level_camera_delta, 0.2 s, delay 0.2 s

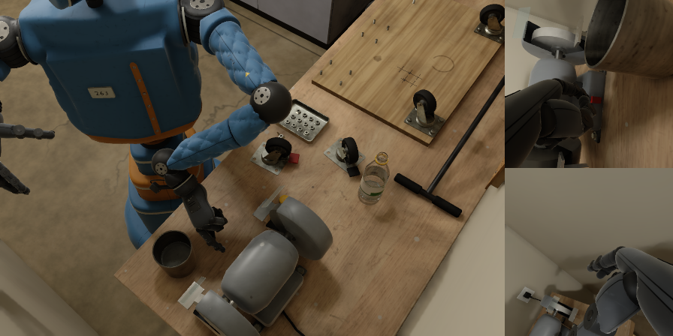R -478 769 484, 89 38 -26, -37 24 -90, 96, tips 17 -13 122, 29 106 124, 6 107 125, -18 107 121. L -141 1111 485, 57 82 4, -20 9 97, 0, tips 35 -77 94, 30 -110 120, 6 -40 65, -13 -37 59. Camera 1189, -5 86 51, 100 5 0

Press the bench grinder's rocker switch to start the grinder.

R500500500500500500500 L498490502500500500500t500500499i500499500m500500501r500500500
